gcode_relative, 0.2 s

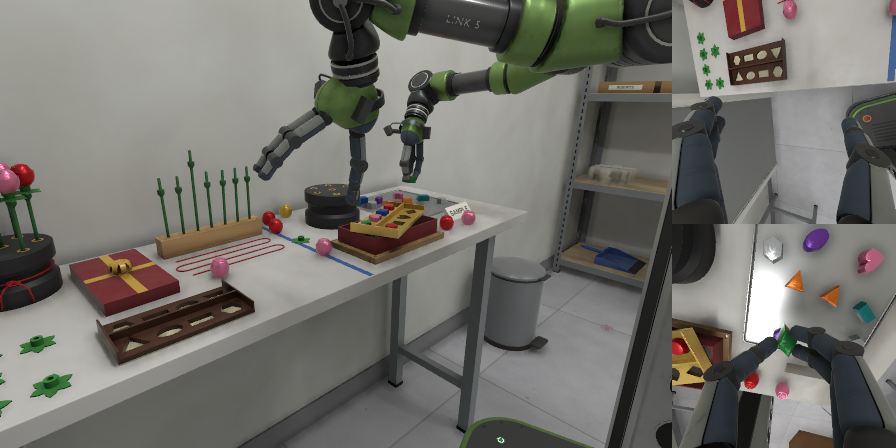R 480 -238 107, 4 1 -100, 3 -100 -1, 13, tips 0 -15 145, 12 15 147, -12 15 146. L 390 351 211, 38 23 -90, -41 -83 -39, 126, tips 0 75 145, 12 -74 147, -12 -74 147. Base. Camera 63 819 334, 50 -81 -31, -85 -52 -1

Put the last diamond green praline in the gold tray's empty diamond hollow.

T1 G91 G1 X-11.5 Y23.5 Z-0.4 A-0.6 B-0.7 C13.5 S0.0
